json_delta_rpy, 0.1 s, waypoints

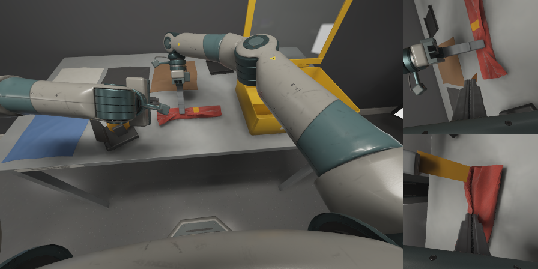R 618 32 884, -53 0 -85, 85 -1 -53, 2. L 577 122 985, 74 -10 -66, -66 10 -75, 1. Base. Head -6 54. Camera 129 -6 1386, 58 -6 -82, -10 -100 0

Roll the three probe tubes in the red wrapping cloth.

{"right": {"position": {"x": -0.8, "y": 0.3, "z": -0.3}, "rotation": {"roll": 0.1, "pitch": 0.8, "yaw": 0.0}, "grip": 0.00}, "left": {"position": {"x": -8.9, "y": -29.3, "z": -18.0}, "rotation": {"roll": -0.8, "pitch": -1.3, "yaw": 7.0}, "grip": 0.00}, "base": {"forward": -0.2, "left": 0.1, "turn_left": 0.0}}
